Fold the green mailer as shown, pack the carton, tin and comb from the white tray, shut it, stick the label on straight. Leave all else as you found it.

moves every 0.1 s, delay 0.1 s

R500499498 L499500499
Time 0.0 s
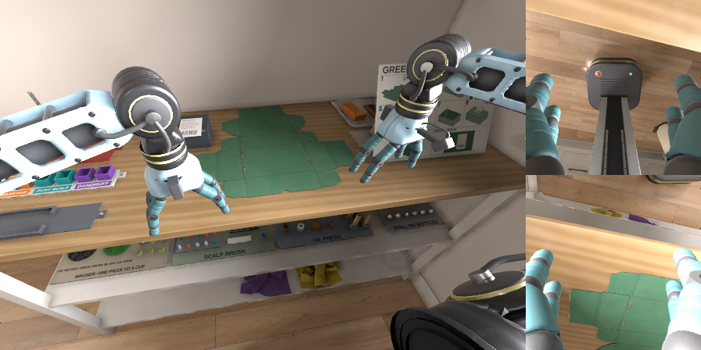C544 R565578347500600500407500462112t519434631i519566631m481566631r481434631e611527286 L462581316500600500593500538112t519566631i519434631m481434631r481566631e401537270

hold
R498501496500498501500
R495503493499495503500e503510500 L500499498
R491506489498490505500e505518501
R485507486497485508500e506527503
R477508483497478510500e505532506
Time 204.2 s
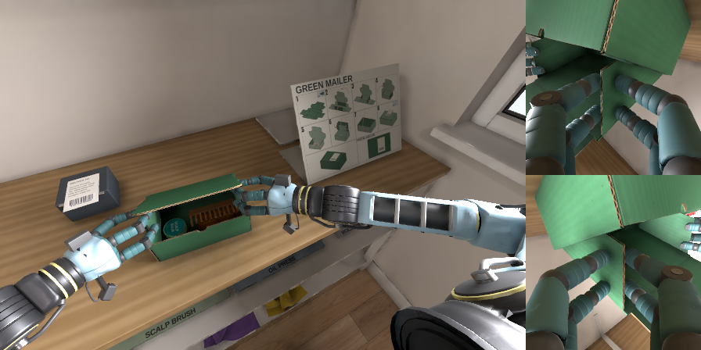C544 R484592338410527534459473413013t518488631i519517633m481517633r481488630e606568297 L434592318540527587410528533013t518512631i519482632m481482632r481511630e377568202

R505481493491490495500t500460497i500531498m500531498r500461499 L501481491490510497500t501520499i500488499r500519500
R510482490496486497500t500478500m500523499r500477500 L499482486495514499500t500505500r500507500
R521485494499485500500t500493501i500513499r500491500 L488484482499514499500t500497501i500499500m500498500
R530488502500487501500i500505500 L477488481500513499500t500496501
R536484513503488496500t500502501 L464489487501510499500
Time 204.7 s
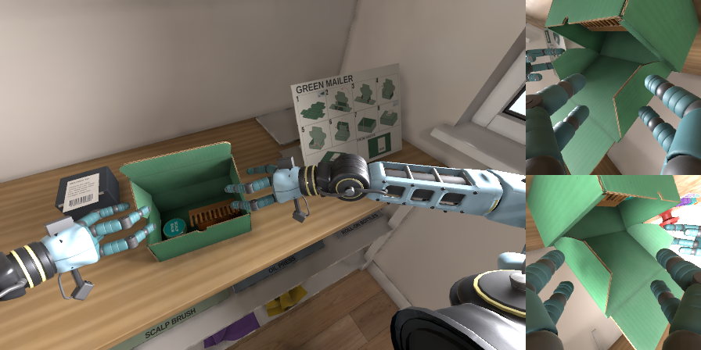C544 R487586336409537519468465412088t518446630i519550631m481550631r481448631e608556298 L433585314552537577415535540055t519537631i519466631m481466631r481535630e375556201

R537473526510486485500 L449488500
R529463535516483474500 L446488513501508505500
R514458540519483467500 L456491519499515518500
R498457543521484463500 L471496522497523530500
R484455543522486462500e430506571 L480500525496526538500
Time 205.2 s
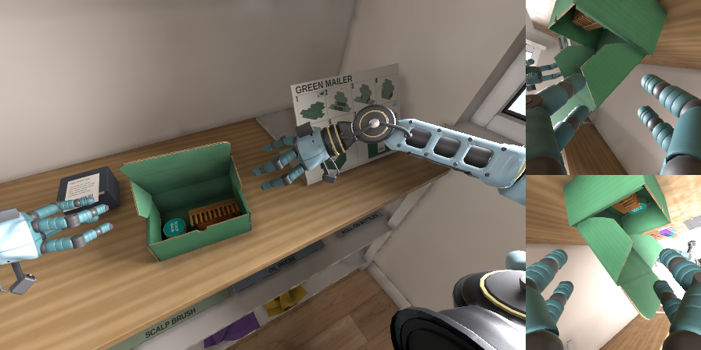C544 R500575346417555506483484403088t518448631i519552631m481552631r481448631e607553300 L415581315560540569420530553053t519535631i519466631m481466631r481535631e375554201

R476454540523486462500 L485501526495528541500
R470453537523485462500 L489501527496528542500
R464455530522485463500 L493501527496529542500
R455459520521486465500 L498502527498530541500
R444467509520488468500 L504504529502533537500
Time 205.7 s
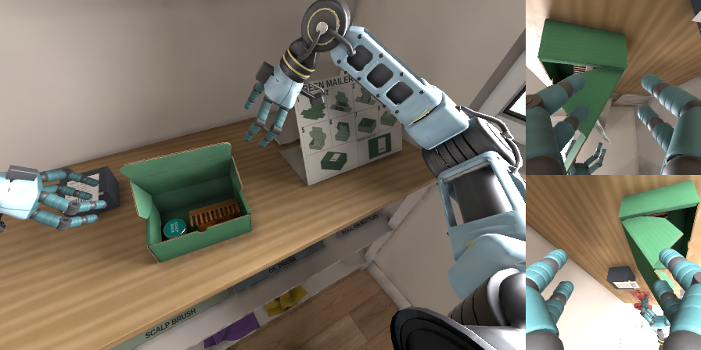C544 R491558362453587513508519402088t518448631i519552631m481552631r481448631e575549324 L408583324551575542442494581052t519535631i519466631m481466631r481535631e376562227

R433474497518489472500 L511508531509537529500
R428483486515491478500 L517511534514542522500
R427491477511494485500 L522513535516545517500
R433498473507497491500 L526515536517546515500
R443502473 L529515536518546514500
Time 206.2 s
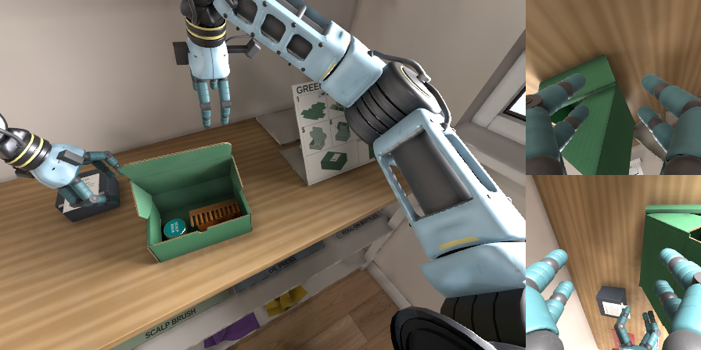C544 R466548362484595528534532412088t518448631i519552631m481552631r481448631e539531325 L412587337535589528500470595052t519535631i519466631m481466631r481535631e384560249

R458504478 L530515537518546514500
R476503486 L530515537518546514500
R490501493 L530515537518547514500
R498500497501500501500 L530515536518547514500
L526513531516540512500
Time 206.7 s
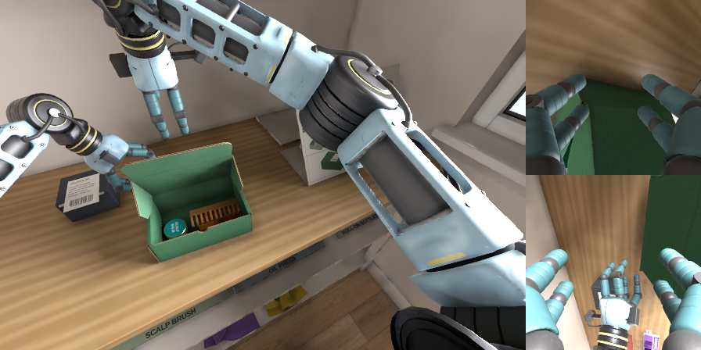C544 R449549354488594531536533413088t518448631i519552631m481552631r481448631e524528319 L423593353536590525564456564052t519535631i519466631m481466631r481535631e396559264

L518508519511525508500
L509504509506512504500
hold
hold
hold
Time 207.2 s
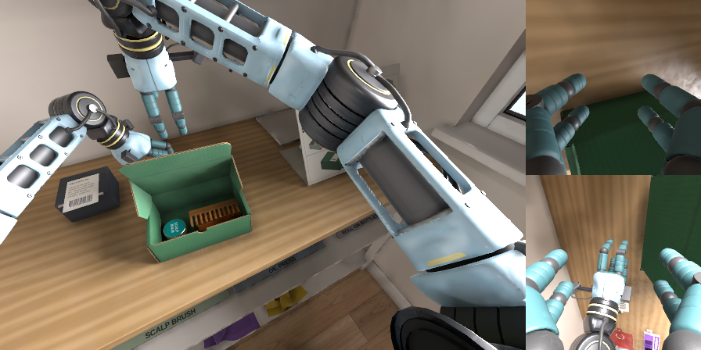C544 R449549354487594532536534413088t518448631i519552631m481552631r481448631e524528319 L429596361536590524586458530052t519535631i519466631m481466631r481535631e404558271

R509510477497500499500t500495500i500505500m500505500r500495500e512503506 L510501501
R518522455495500498500t500486500i500514500m500514500r500486500e527499510 L518503503
R522531446493500497500e531504512 L524504504
R522535451493500497500e527503509 L526505504
R518539459492500497500m500505499e520505507 L526505504
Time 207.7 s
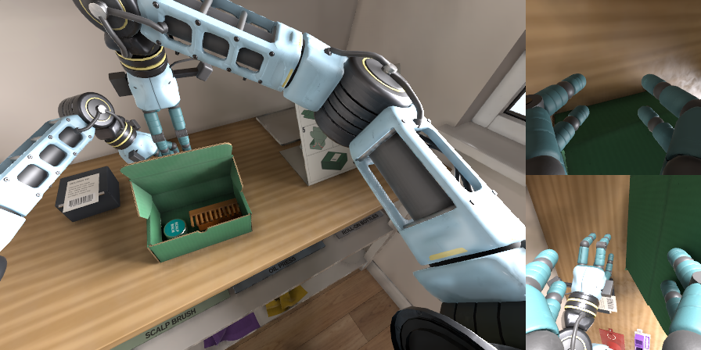C544 R453554343488595529536531412110t518436631i519562632m481562632r481438631e531529322 L433597362536590525586458530052t519535631i519466631m481466631r481535631e406558273

R515544465493500497500i500502500 L524507504
R513549468493500497500i500502499m500503499 L521509502
R512553470493500497500 L517511499
R511556474493500498500 L512513495
R509557478494500498500 L508514493
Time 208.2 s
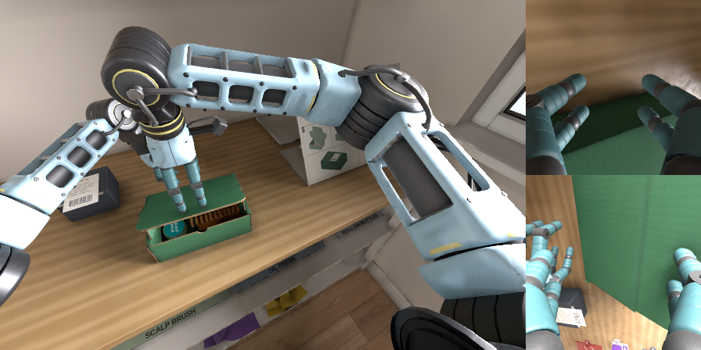C544 R459573329492598520537521410112t518434631i519566631m481566631r481434631e538534325 L442601364535590525586458530052t519535631i519466631m481466631r481535631e410560275

R507552484495500498500m500502499 L505514493
R504544489496500498500i500500501 L503512493
R502528493 L502509494
R501514496
Rm500501500
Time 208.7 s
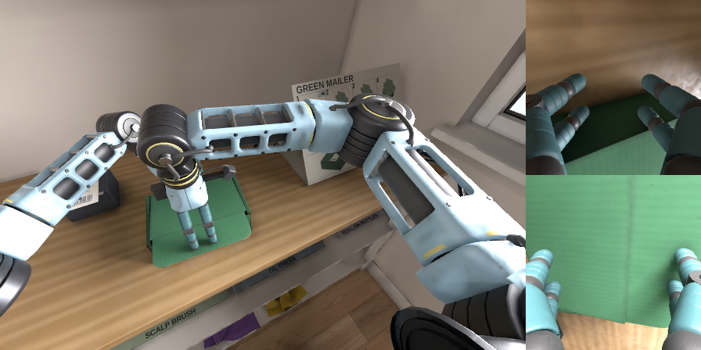C544 R461593322495599513537514408112t518434631i519566631m481567631r481434631e539543327 L445606362535590525586458530052t519535631i519466631m481466631r481535631e409563273

R501501499m500500501
Ri500500499m500499501 L500499499
hold
R501506498502500501500m500498500 L501499498
R503516495506500502500 L502501495
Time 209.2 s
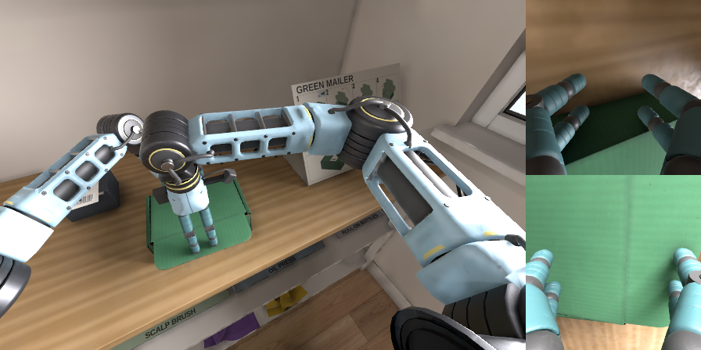C544 R461595322495599513537514408112t518434631i519566631m481567631r481434631e540544327 L445607362535590525586458530052t519535631i519466631m481466631r481535631e409563273

R504522494511499504500m500498500 L502501494
R503523495516499507500 L502501494
R503520494519500508500 L502500495
R504516491519500508500m500497501
R505513489518500507500
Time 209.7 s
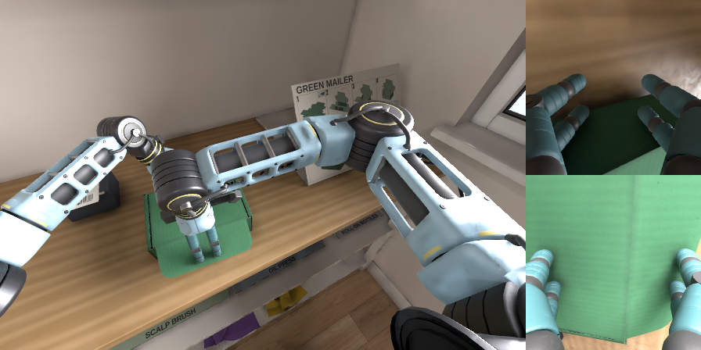C544 R462602321488594530536533413112t518434631i519568630m481568630r481434631e541546328 L445607360535590525586458530052t519535631i519466631m481466631r481535631e407564272

R505513488516499507500i500498501m500497502
R503510491513499506500
R501507497510500504500m500497502
R499501504i500498501m500497501 L500499499500499500500
R497496509502500500500
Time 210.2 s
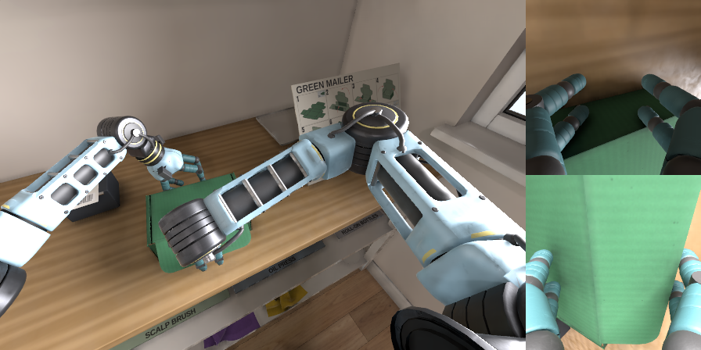C544 R463606318480586547533551421112t518434631i519567630m481567631r481434631e541547328 L445607360536590525586458530052t519535631i519466631m481466631r481535631e407564272

R495490514499500499500
R493486517497500499500i500496502m500495502 Lr500499501
R493482519495501498500m500494503
R492479520494501498500i500494503m500493503 Lm500501500
R492478520493500498500i500493503m500492503
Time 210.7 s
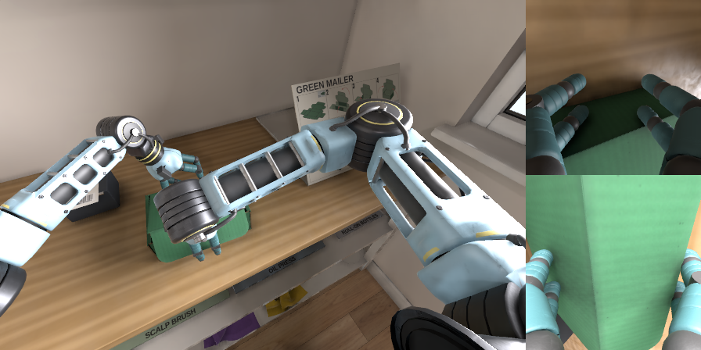C544 R461602323482588544534548419112t518434631i519569630m481569630r481434631e541545328 L445607360536590525585458530052t519535631i519466631m481465631r481534631e407564272

R492478520492500498500m500492503
R493480519492500497500
R493483518492500497500
R493487517493500497500
R494492516494500498500
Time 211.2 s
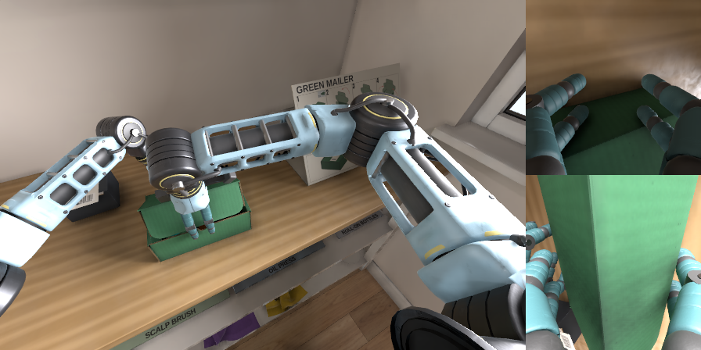C544 R458595331486593534536537414112t518434631i519565632m481564632r481434631e541543327 L445607360536590525585458531052t519535631i519466631m481466631r481534631e407564272

R495495512
R497498507m500497501
Ri500499501 Lr500500499
Ri500499500m500498500
hold
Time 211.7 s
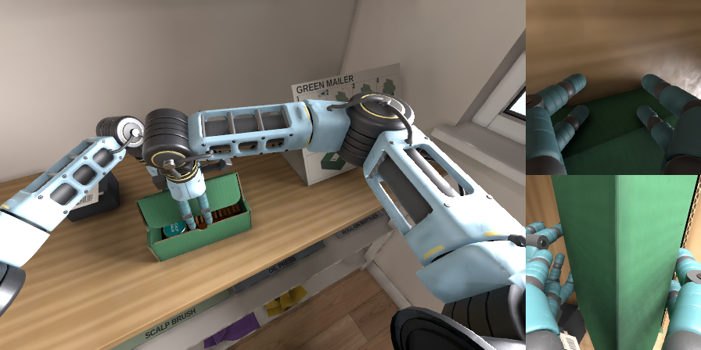C544 R456593335488595530537532413112t518434631i519565632m481564632r481434631e539542327 L445607360536590525585458531052t519535631i519466631m481466631r481534631e407564272

Ri500499500m500499500
L502499498500500500500
Ri500499500m500499501 Lt500495500i500505500m500506500r500495500
R500500502504500502500i500500499m500500501 L501499499m500505500
R500501504507499503500i500500499 L500499501500499500500t500495500i500505500m500505500
R500504503510499504500i500500501 Lt500495500i500505500m500505500r500495500
R501507501511499504500i500500501 L500500500t500495500i500505500m500505500r500495500
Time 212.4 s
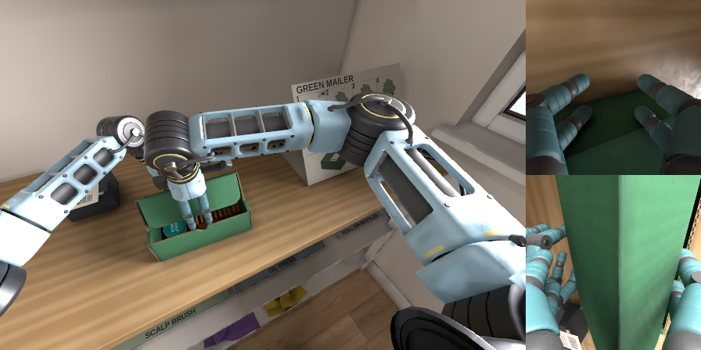C544 R456593336486593533536536414112t518434631i519565631m481567631r481434631e540542327 L445607360536590525585458531044t519530631i519470631m481469631r481530631e408564272

R501510499510500504500 Lt500495500i500505500m500505500
R501514499510500504500m500496501 L497499499t500495500i500505500m500505500r500496500
Ri500498501m500496501 L482490495500499500500t500495500i500505500m500505500r500496500
R500516501m500496501 L465478489t500495500i500505500m500505500r500496500
L456467480499499502500t500495500i500505500m500505500r500496500
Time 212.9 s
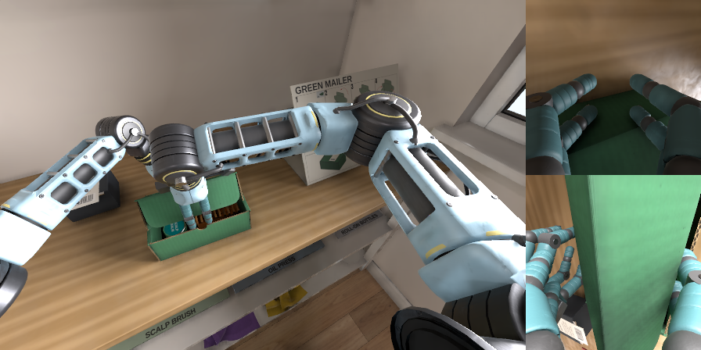C544 R456593336480589541535545418112t518434631i519566631m481566631r481434631e541542328 L443606361535590525585458531029t519522631i519477631m481476631r481525631e406564273

L460459470498499504500t500495500i500505500m500505500r500496500
Rm500500501 L474453460497499507500t500495500i500505500m500505500r500496500
Rm500502500 L487452454496499509500t500495500i500505500m500505500r500496500
Ri500501499 L501456450497500507500t500495500i500505500m500505500r500496500
Ri500502499m500503499 L509464449t500495500i500505500m500505500r500496500
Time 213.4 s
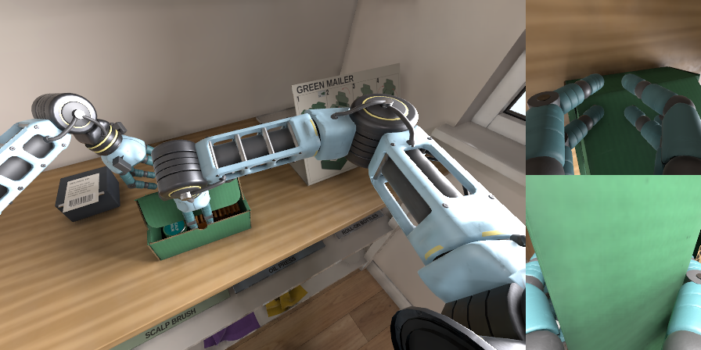C544 R456596336480587546534550420112t518434631i519564632m481564632r481434631e542543328 L430590348529593524587464533015t519515631i519484631m481483631r481519631e394558263

L513482456i500505500m500505500r500496500
Ri500503499m500503499 L512500466m500505500r500496500
L510513477m500503500r500496500
Ri500502499m500501499 L508518482t500499500r500500501
R501495499501500500500i500501499m500498500e498493499 L507518487t500496498i500506497m500504498r500495498
